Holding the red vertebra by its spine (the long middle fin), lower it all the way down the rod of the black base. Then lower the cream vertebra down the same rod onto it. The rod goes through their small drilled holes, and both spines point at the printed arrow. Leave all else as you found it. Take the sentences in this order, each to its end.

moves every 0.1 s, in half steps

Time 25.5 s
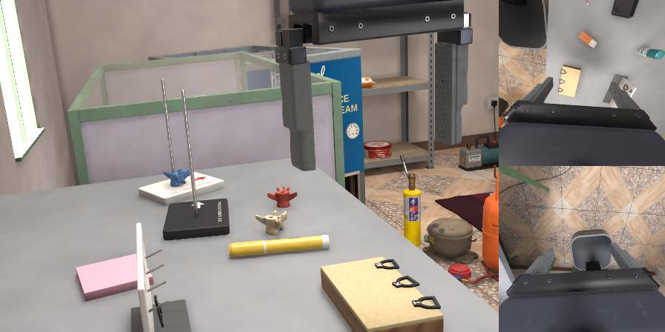C515 R615545453500600500595500533110e676447423 L521529353500600500405500468110e591435345

R502498500 L502498500500500500460
L503500506500500500460
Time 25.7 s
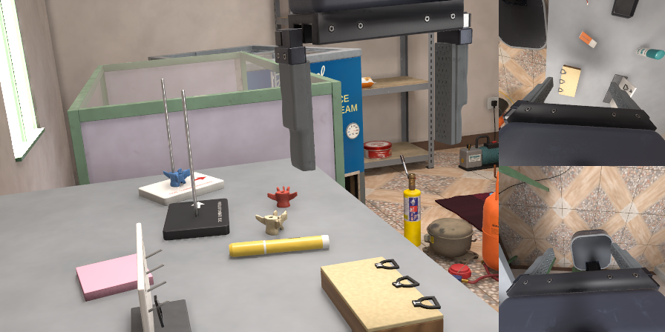C515 R615545453500600500594500533110e676447423 L521529353500600500405500467110e591435345

L502502518500502500460
L499506538500504500500
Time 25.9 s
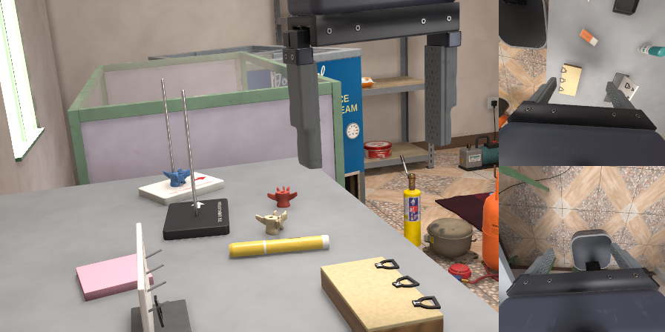C515 R615545453500600500594500533110e676447423 L521530356500600500405500468090e590435345

L496510563500508500460
R502500498 L495514585500510500460
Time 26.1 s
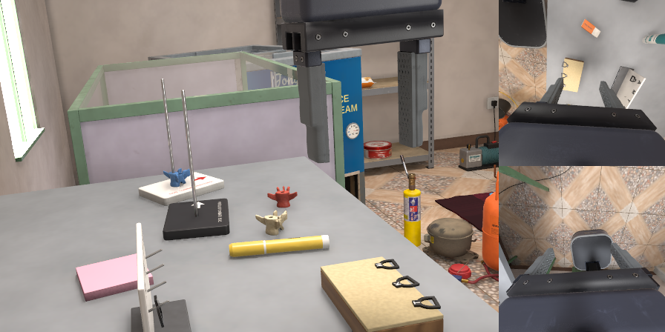C515 R615545453500600500595500533110e676447423 L520531364500600500404500471070e588435345

L494516599500510502460
L495518605500512502460
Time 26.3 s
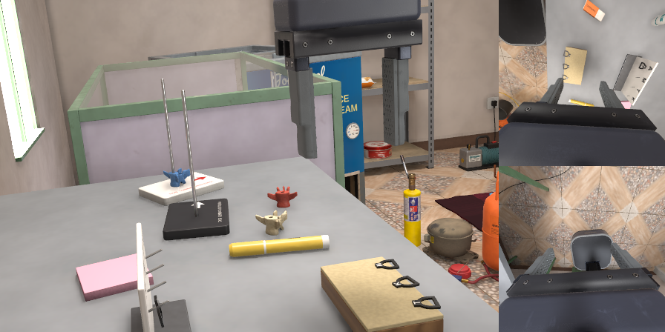C515 R615545453500600500594500533110e676447423 L519533375500600500403500475070e584437347

L493518608502512500460
L493518606502512500461
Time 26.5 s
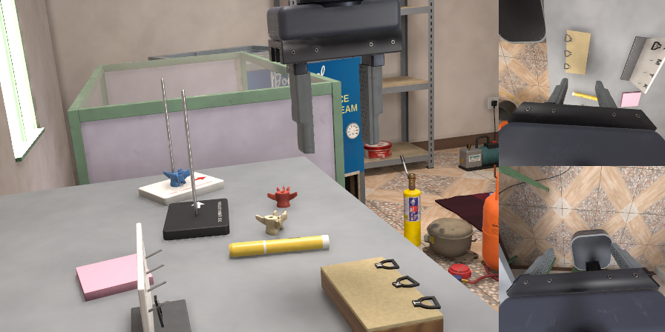C515 R615545453500600500594500533110e676447423 L519535384500600500402500479053e579439351

L493518606500512500500
L493518608500512502500
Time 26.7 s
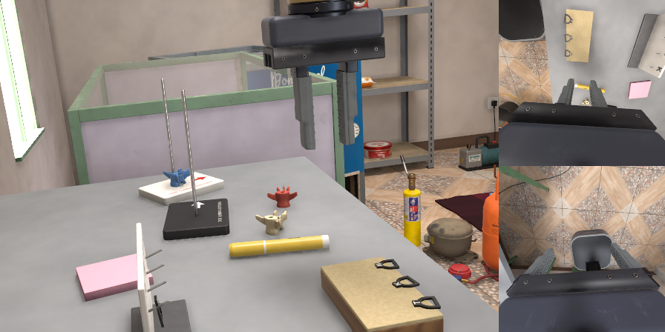C515 R615545453500600500594500533110e676447423 L517538399500600499401500484029e574442356

L493518606500512502500
L495518605502512500500
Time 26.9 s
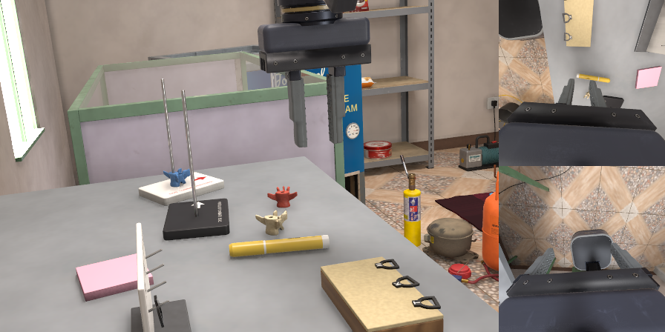C515 R615545453500600500595500533110e676447423 L517539407500600499401500488029e570445361

L493518608502512500500
L493518606500512502500
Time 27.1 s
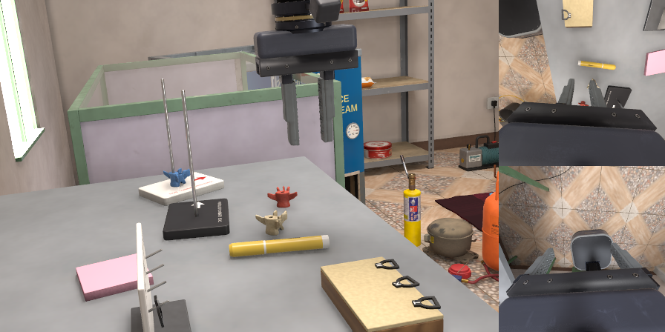C515 R615545453500600500595500533110e676447423 L515542422501600500400500493029e565449368

L493518606500512502500
L493518606502512500500
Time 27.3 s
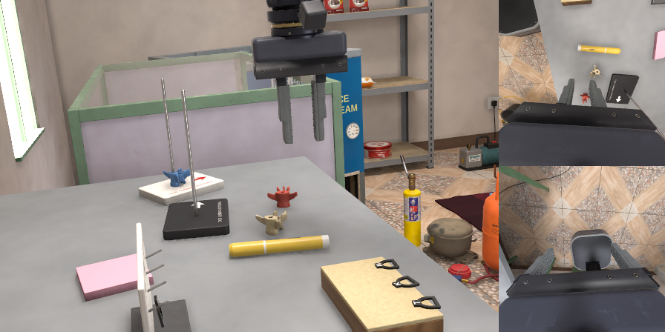C515 R615545453500600500595500533110e676447423 L514544434500600500400500498029e562455376

L493518608502512500500
L494518610500512502500
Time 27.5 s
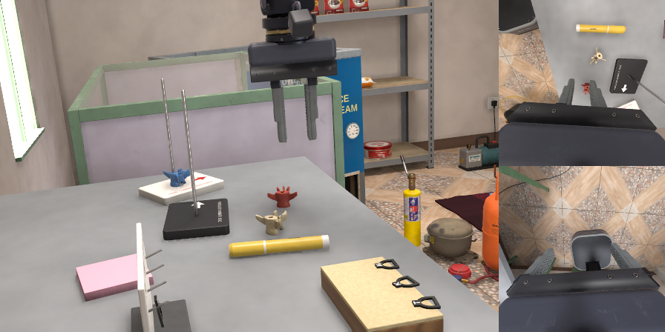C515 R615545453500600500595500533110e676447423 L513546446501600500400501502029e559461385

L493518608500512502500
L494516599502512502500
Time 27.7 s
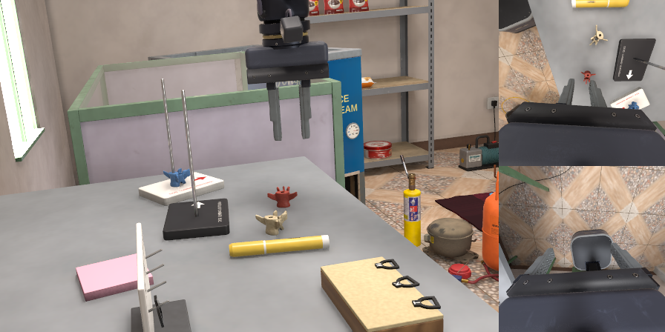C515 R615545453500600500594500533110e676447423 L512549457501600499400501507029e558469394

L495514589502510502500
L496510567500508502500
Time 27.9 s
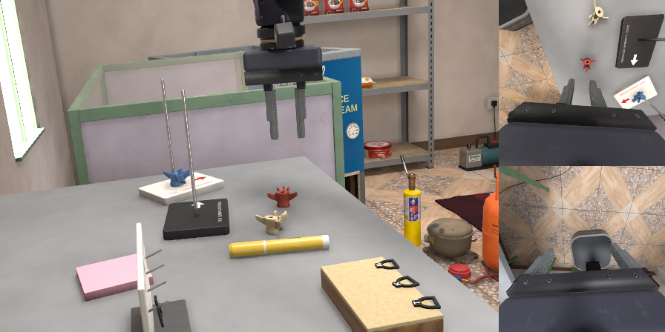C515 R615545453500600500594500533110e676447423 L512550466500600500401500510029e558478402

L499506542
L499502522502502500500
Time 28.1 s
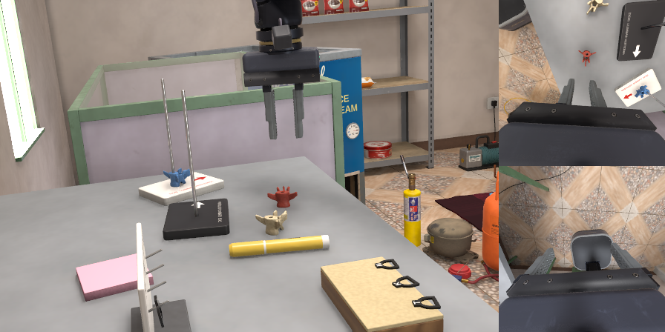C515 R615545453500600500595500533110e676447422 L511551470500600499401500512029e559485407

hold
hold
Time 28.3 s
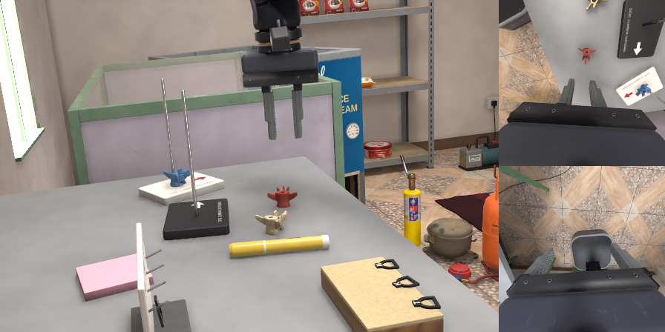C515 R615545453500600500594500533110e676447422 L511551471501600500401501512029e559487409

L504496498500500502500
hold
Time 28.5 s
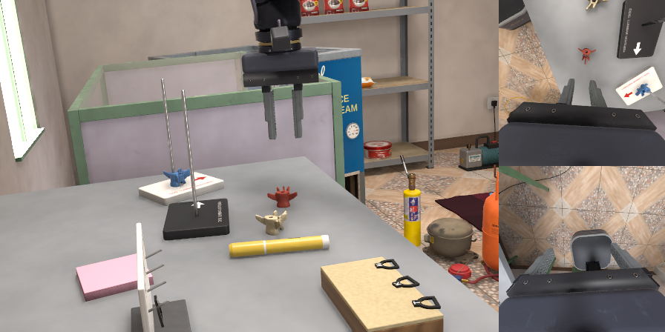C515 R615545453500600500595500533110e676447422 L511551471500600500401500512029e559487409

hold
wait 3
L504496498
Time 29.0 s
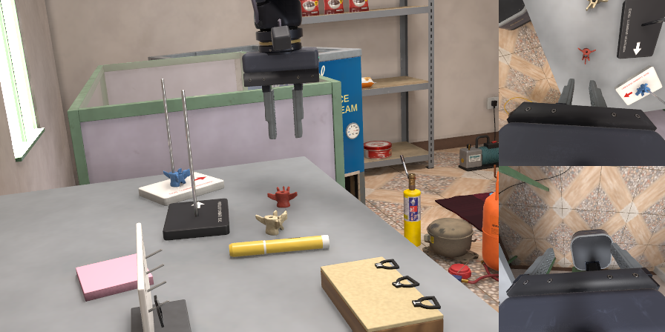C515 R615545453500600500595500533110e676447423 L511551471500600500401500512029e559487408

hold
L504496498
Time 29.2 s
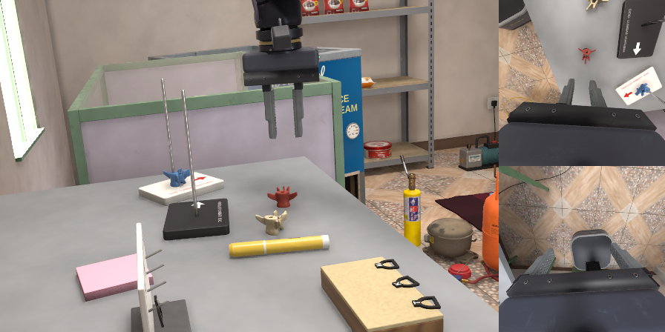C515 R615545453500600500594500533110e676447423 L511551471500600500401500512029e559486408

hold
hold
L501506496498500500500
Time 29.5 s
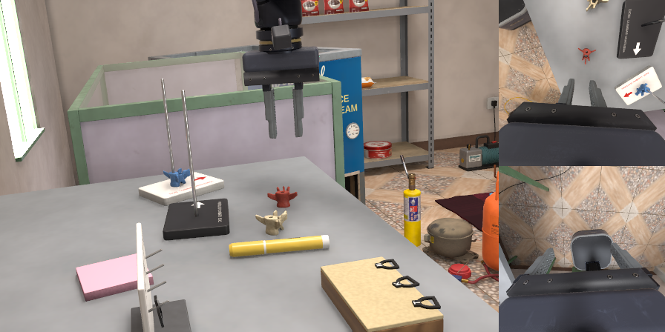C515 R615545453500600500594500533110e676447423 L511551471500600500401500512029e559486408

L501516494496500501500
L499530492492500501500
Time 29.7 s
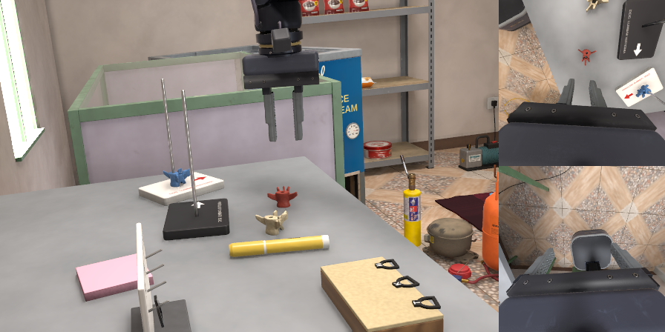C515 R615545453500600500594500533110e676447423 L511553470500600498401500512029e559488409

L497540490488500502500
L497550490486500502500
